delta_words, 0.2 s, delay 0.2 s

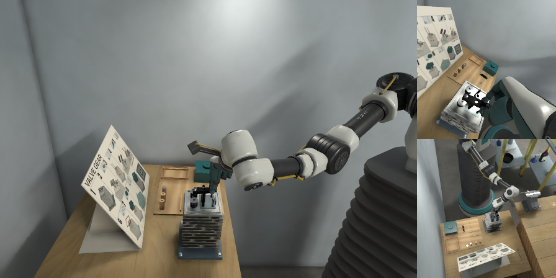R 48 464 634, -12 99 -1, -6 0 100, 2, tips 15 35 124, 16 59 125, 7 45 63, -10 43 56, -22 42 50. Base. Camera 698, 3 43 90, 100 -8 0

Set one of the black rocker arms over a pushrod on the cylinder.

R down 5 near 1 tipaway 1 cw 1 tipleft 5 close 2t504527488i505472486m500500500r500500500l501500500 B500500500
